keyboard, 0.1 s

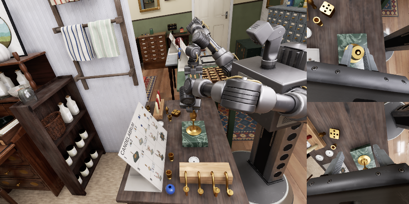R 197 498 1009, 0 100 0, 97 0 -24, 76. L 148 578 810, 22 83 51, 92 -1 -39, 28. Base. Camera 780, -8 51 85, 99 15 0

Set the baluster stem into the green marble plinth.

L> f15 x9
